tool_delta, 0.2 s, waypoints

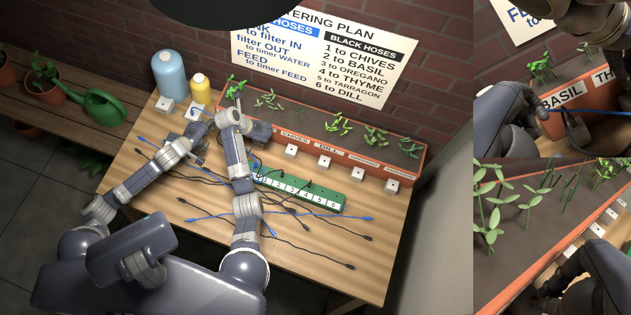R 66 1436 766, 1 98 18, 100 0 -4, 0, tips 15 38 125, 23 46 124, 6 54 126, -10 42 60, -21 40 55. L -115 1400 738, 39 88 28, -34 42 -84, 26, tips 16 -18 106, 16 -75 108, 6 -44 74, -10 -40 66, -22 -39 59. Base. Camera 2372, -1 91 42, 100 2 0

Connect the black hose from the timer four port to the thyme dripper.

R504497505500500500500t501508498i500501500m500497498r500501499l500500500 L500500500500500500499t500500501i500500500m500501499r500501500l500500500 B500500500
